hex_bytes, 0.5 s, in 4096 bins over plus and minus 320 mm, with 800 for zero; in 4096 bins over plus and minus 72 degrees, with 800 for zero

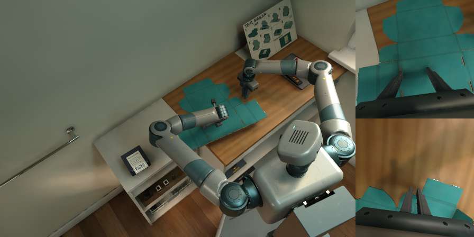R 292 1422 1071, 0 100 0, 54 0 -84, 13. L 75 1437 887, -14 93 33, 92 0 40, 80. Base. Camera 1455, -7 84 55, 100 9 0

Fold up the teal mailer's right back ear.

7D47ED8837FE7FE7F6E4F7FE8008068008008005F6800800800
